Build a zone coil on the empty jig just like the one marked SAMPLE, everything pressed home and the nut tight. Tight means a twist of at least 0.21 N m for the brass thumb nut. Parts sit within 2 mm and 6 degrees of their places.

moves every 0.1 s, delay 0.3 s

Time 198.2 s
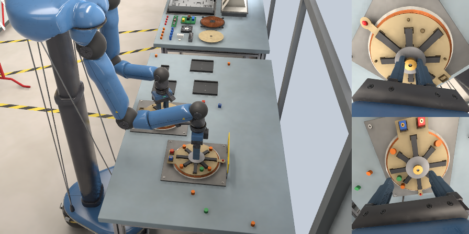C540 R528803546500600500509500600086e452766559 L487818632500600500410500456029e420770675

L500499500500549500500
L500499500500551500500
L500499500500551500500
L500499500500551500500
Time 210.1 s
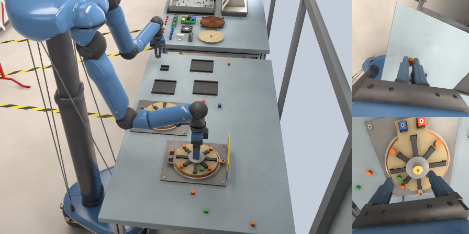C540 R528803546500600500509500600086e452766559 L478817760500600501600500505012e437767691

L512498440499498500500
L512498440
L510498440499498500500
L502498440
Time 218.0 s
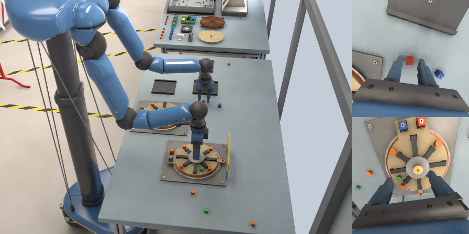C540 R528803546500600500509500600086e452766559 L542825662500600500600500498038e463762668

L499499500500500500462
hold
L500500500
hold
hold
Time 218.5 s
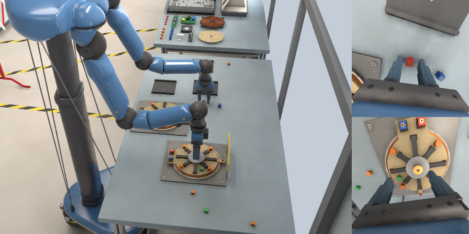C540 R528803546500600500509500600086e452766559 L542825662500600500600500498038e463762668

hold
hold
hold
hold
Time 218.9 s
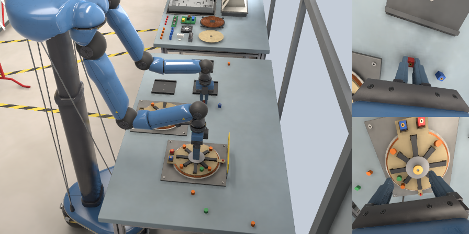C540 R528803546500600500509500600086e452766559 L542825662500600500600500498015e463762668

hold
L497487499
L490474498
L473471494
L456475489500501500500
L444485486500503501500
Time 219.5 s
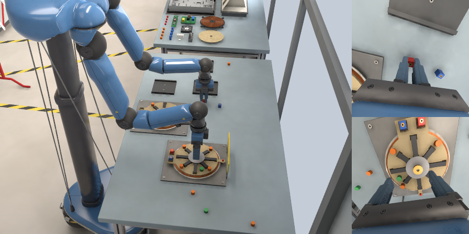C540 R528803546500600500509500600086e452766559 L541820661500600500600500498015e461763668

L439493485500503501500
L439498485500503501500
L440500485500503501500
L440501485500503501500
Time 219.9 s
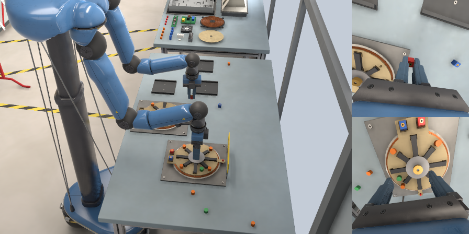C540 R528803546500600500509500600086e452766559 L519812656501600500600499495015e441769669

L439501486500503501500
L439501486500503501500
L439500485499503500500
L440501485499502500500
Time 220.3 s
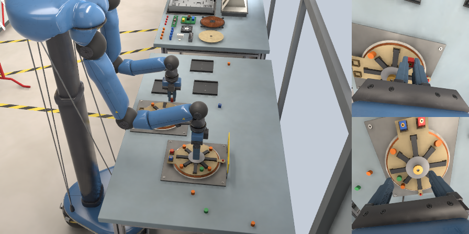C540 R528803546500600500509500600086e452766559 L489813648500600501600500490015e418770674

L444504487499502501500
L457507490
L472508493
L486506496
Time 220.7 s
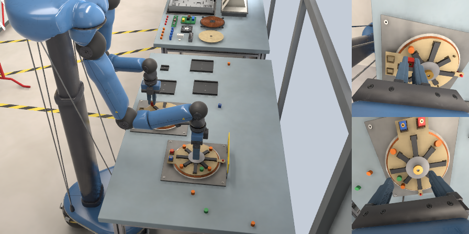C540 R527803546500600500509500600086e452766559 L467813643501600500599499487015e402765689

L495503499
hold
hold
hold
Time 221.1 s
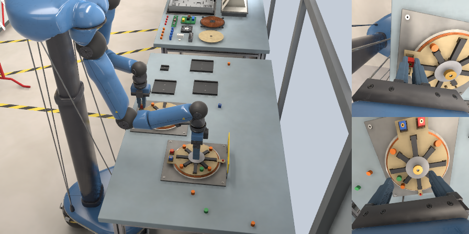C540 R528803546500600500509500600086e452766559 L459816641500600500599500487015e400763695

hold
L500502500
L499504499
L499505499
L500505500500499500500
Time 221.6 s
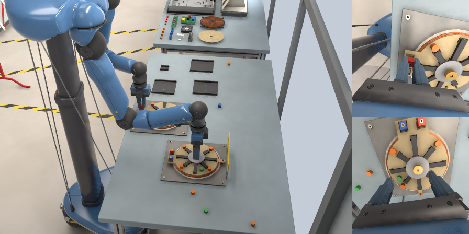C540 R528803546500600500509500600086e452766559 L459816641500600500599500487015e400763695

L500506500
L500508500
L501510500
L501509499
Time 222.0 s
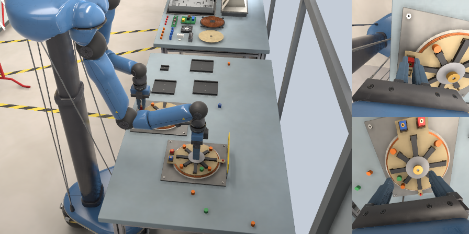C540 R527803546500600500509500600086e452766559 L459819641500600500599500488015e400763695

L501509499
hold
hold
L501503499
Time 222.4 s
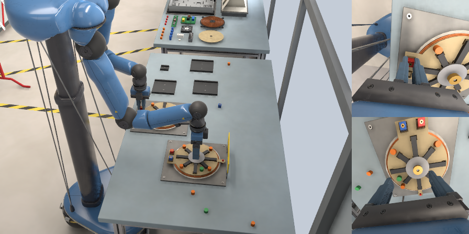C540 R527803546500600500509500600086e452766559 L459819641500600500599500488015e401763695

L501498499
L501497499
hold
hold
hold
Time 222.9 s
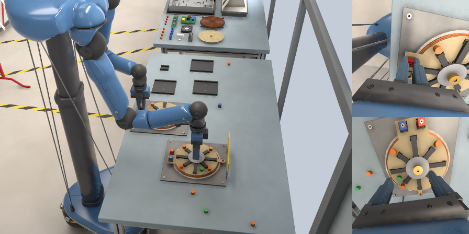C540 R528803546500600500509500600086e452766559 L459819641499600500599501488015e400763695

L500500500
hold
hold
hold
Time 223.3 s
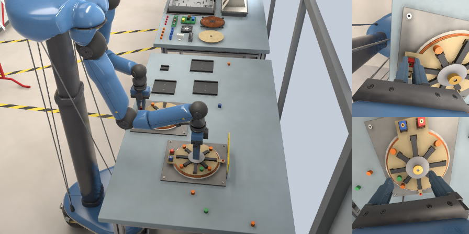C540 R528803546500600500509500600086e452766559 L459819641500600500599500488015e400763695

L500500500500500500511
hold
hold
hold
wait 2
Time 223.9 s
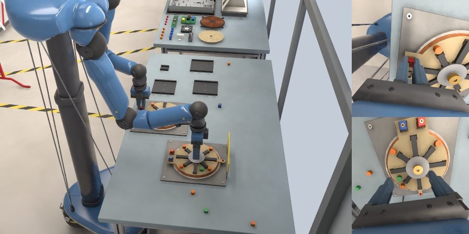C540 R528803546500600500509500600086e452766559 L459819641500600500599500488017e400763695

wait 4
L499499500
hold
hold
L502487500
L508475500500501500504
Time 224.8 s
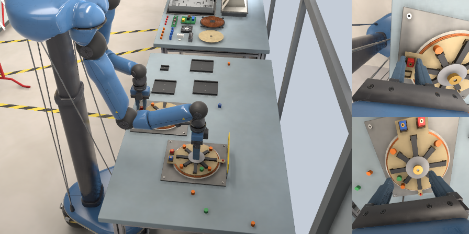C540 R528803546500600500509500600086e452766559 L458819641500600500599500488026e400763696

L527479502
L546491505501501500508
L555499507501502500500
L558502507500502500503
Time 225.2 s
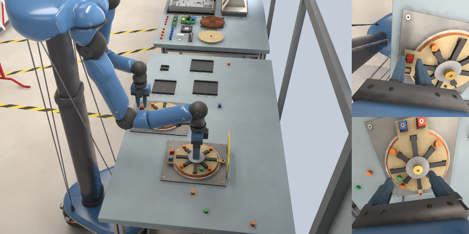C540 R528803546500600500509500600086e452766559 L461812641500600499599500487026e402765690

L559503507500502500500
L559503507501503499500
L559503508501503499500
L558503508500503499500
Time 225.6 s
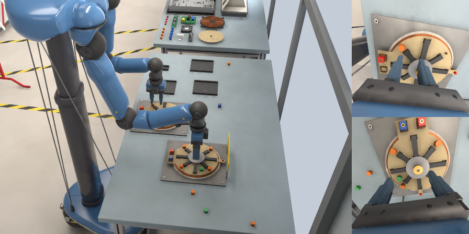C540 R528803546500600500509500600086e452766559 L485812644499600499599501485037e417769675

L558503507500503499500
L559503506501503499500
L559503507501503499500
L558503507500503499500
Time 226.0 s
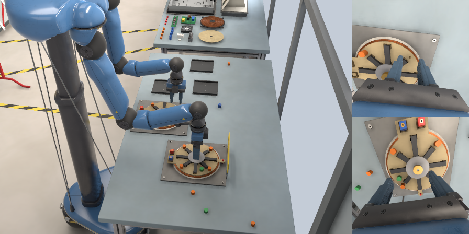C540 R528803546500600500509500600086e452766559 L514813648499600499598500480037e438769668

L558503507500503499500
L558503507500503499500
L558502506
L554503505500501499500
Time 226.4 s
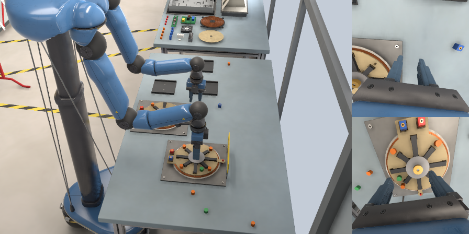C540 R528803546500600500509500600086e452766559 L536815651499600500597501476037e461763665

L539507504500501499500
L523511503
L510508501
hold
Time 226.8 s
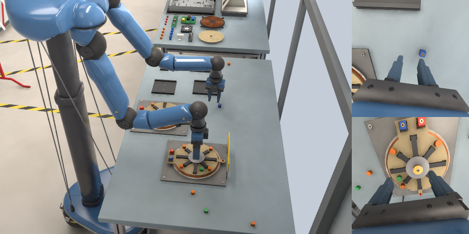C540 R528803546500600500509500600086e452766559 L560816654499600500596500473037e483750664

hold
L499500499
hold
hold
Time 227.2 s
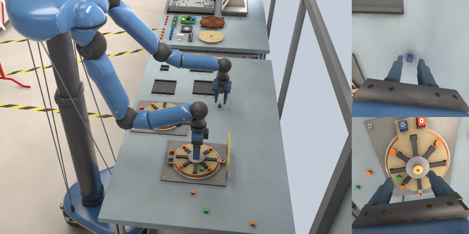C540 R528803546500600500509500600086e452766559 L564819655500600500596500473037e486747664

hold
L500500499
hold
hold
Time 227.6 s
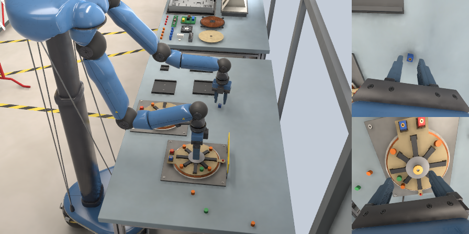C540 R528803546500600500509500600086e452766559 L564819655500600500596500473037e486747664

hold
L500506501500501500500
L500512501500502500500
L500514500
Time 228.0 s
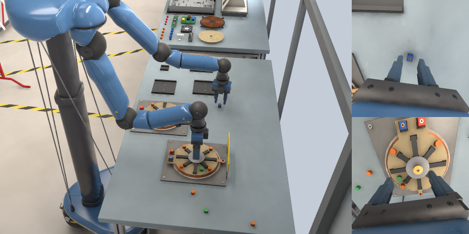C540 R528803546500600500509500600086e452766559 L564819654500600500596500473037e486747664

L500512500500501500500
L499507500
hold
hold
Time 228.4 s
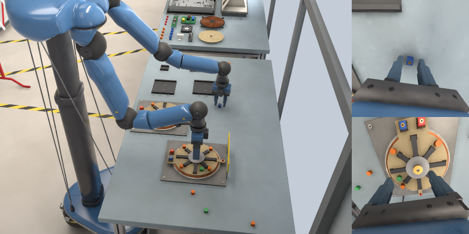C540 R528803546500600500509500600086e452766559 L564825655500600500596500471037e488746664

L500499500500500500463
hold
hold
hold
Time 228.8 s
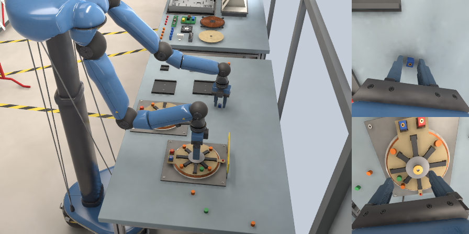C540 R528803546500600500509500600086e452766559 L564825655500600500596500471037e488746664

hold
hold
hold
hold
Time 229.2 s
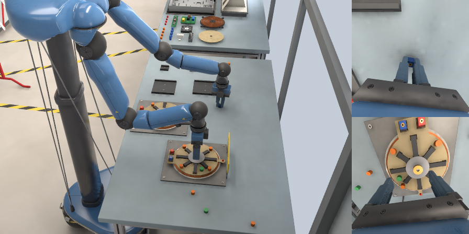C540 R528803546500600500509500600086e452766559 L564825655500600500596500471015e488746664

L498487500
L494474498
L480471495500499500500
L466473493
L454480490500498501500
L445489488500497501500
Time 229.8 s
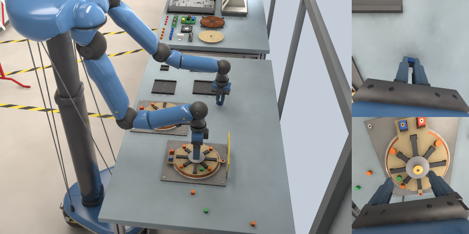C540 R528803546500600500509500600086e452766559 L562818654501600500596499471015e481751664

L440496487500497501500
L439500487500496501500
L440501486500496501500
L440501486500497501500
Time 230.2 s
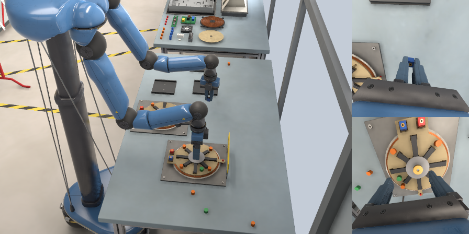C540 R528803546500600500509500600086e452766559 L542811649501600500597499474015e460763664

L439501487500497501500
L439501487500496501500
L439500487500496501500
L439500487500496501500
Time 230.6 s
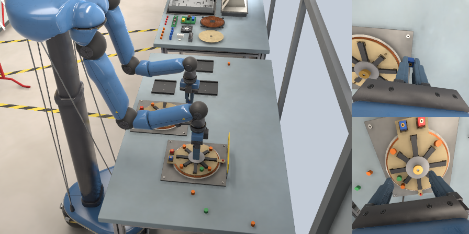C540 R528803546500600500509500600086e452766559 L516811643501600500598499479015e438769667

L440501486499497501500
L440501486499497501500
L441503487500497501500
L442505488500497501500
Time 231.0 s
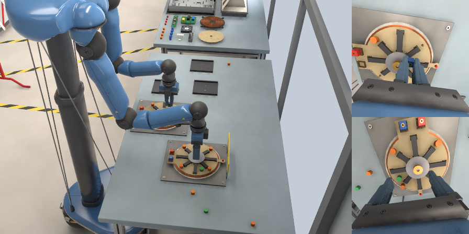C540 R528803546500600500509500600086e452766559 L489811637501600501599499485015e419769676

L453509490
L469513494
L484512497
L494506498
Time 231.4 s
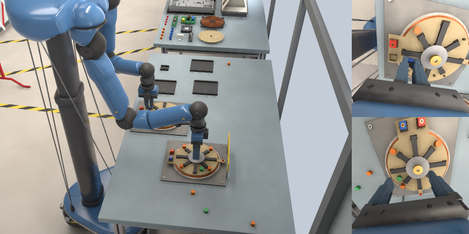C540 R527803546500600500509500600086e452766559 L462813631501600501599499489015e410767690

hold
hold
hold
hold
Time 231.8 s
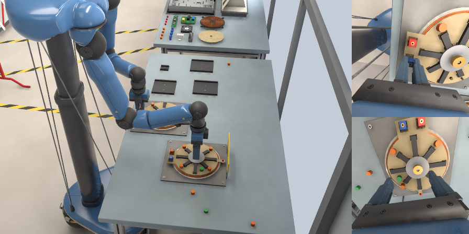C540 R528803546500600500509500600086e452766559 L458816630500600500599500489015e410766692

hold
L499499501
hold
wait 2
L499502500
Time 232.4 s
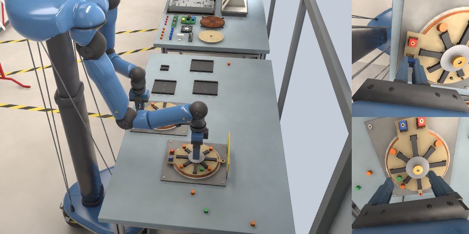C540 R528803546500600500509500600086e452766559 L458816630500600500599500489015e410766693

L498504500
L498505501
L499505501
L500506500
L500507500
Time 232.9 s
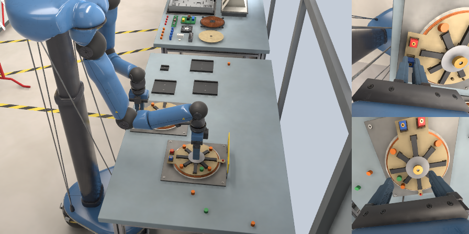C540 R528803546500600500509500600086e452766559 L457817630500600500599500489015e410766693

L500507500
L500509500
L500510500
hold
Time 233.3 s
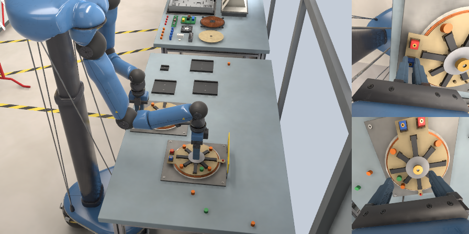C540 R528803546500600500509500600086e452766559 L457819630500600500599500489015e409766693

hold
L500503500
L499498500
L499497500
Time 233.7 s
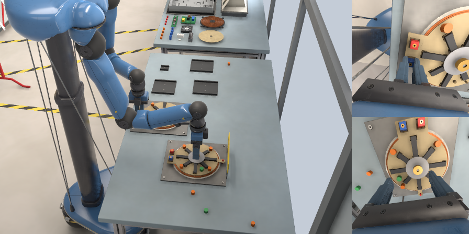C540 R527803546500600500509500600086e452766559 L457819630500600500599500489015e409766693

hold
hold
L499499500
hold
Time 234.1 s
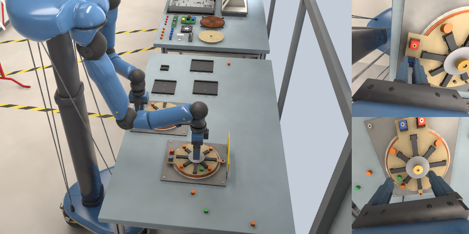C540 R528803546500600500509500600086e452766559 L457819630500600500599500489015e409766694

hold
hold
L500500500500500500500
hold
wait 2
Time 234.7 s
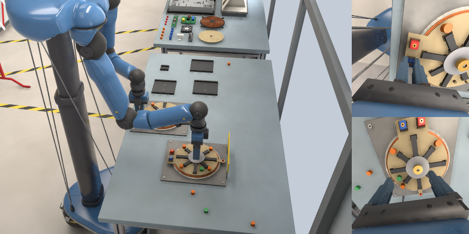C540 R528803546500600500509500600086e452766559 L457819630500600500599500489015e409766694

L499500500500500500511
hold
hold
hold
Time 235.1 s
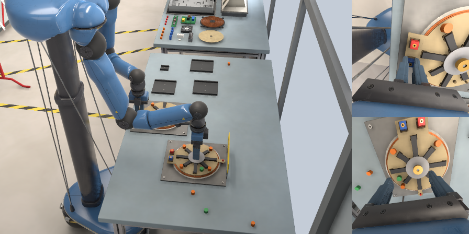C540 R528803546500600500509500600086e452766559 L457819630500600500599500489015e409765694

hold
hold
R500500498500500500488 L501497500
R502503487 L502487501
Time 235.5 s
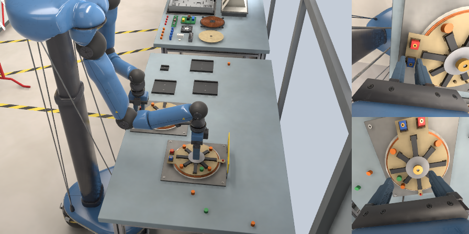C540 R528803546500600500509500600086e452766559 L457819630500600500599500489026e409765694

R504506473500499500465 L506475502499499499500
R505509457500498500500 L518469508496496496500
R506512446500497500471 L532470515494493493500
R507513442500496500500 L542479522496487495500
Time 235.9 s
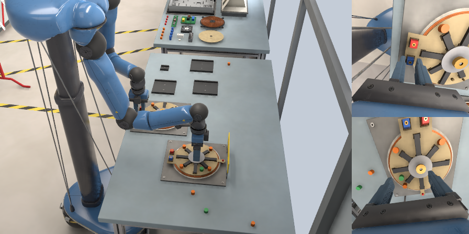C540 R529805538500600500508500600062e453765557 L460811631502600498600498490026e409766693

R507513441499496500500 L547489526499482498500
R507513440499496500500 L550496528501478499500
R508513440500495500500 L551499529501474500500
R508514442500496499500 L550500529500473500500
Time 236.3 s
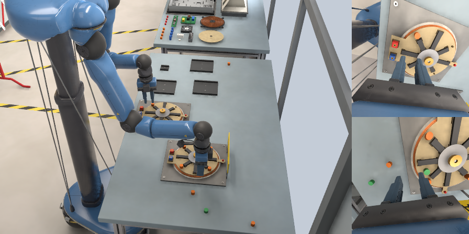C540 R531810516500600500503500600040e460762548 L475804639508599494599493508026e405767684

R507515445499497499500 L549500530500473500500
R504514459 L545500534500473500500
R502512474499499500500 L539500540500474500500
R501507488 L523500548500474499500
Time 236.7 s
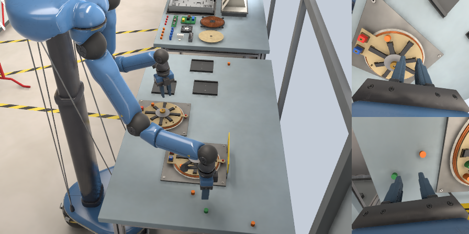C540 R535817488500600501497499600040e469754535 L499803654509600497586494550026e418770674

R501501497 L506500554500473499500
L488500554500473500500
L475500550500473500500
L469500548501473500500
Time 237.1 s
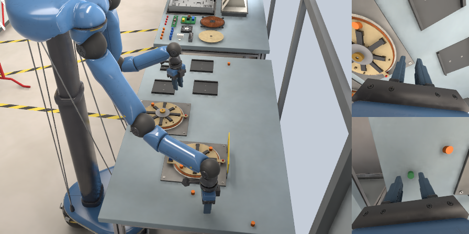C540 R536820483500600500496500600040e472750530 L507803672510600499564494577026e425770671

L467500547501474500500
L467501547501475500500
L467501547500477501500
L467502545498482505500
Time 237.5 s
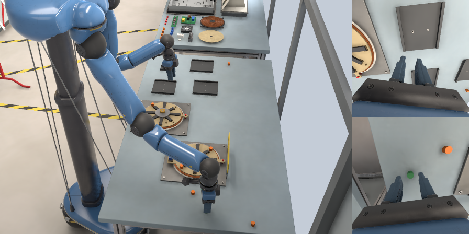C540 R536820484500600500496500600040e472750530 L495803694510599502529495596026e417769668

L468504541497488508500
L476507531497494507500
L484509520
L492506510
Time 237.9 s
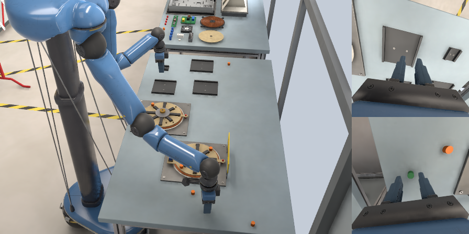C540 R536820483500600500496500600040e472750530 L480804713503600501502499600026e418769665

L497502503501499501500
hold
hold
R500506500
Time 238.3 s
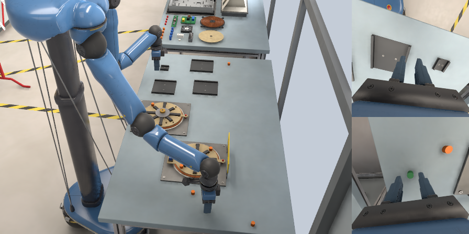C540 R536820483500600500496500600040e472750530 L476807718500600500500500600026e420770666

R500511501
R500512501
R500511500
R500507500
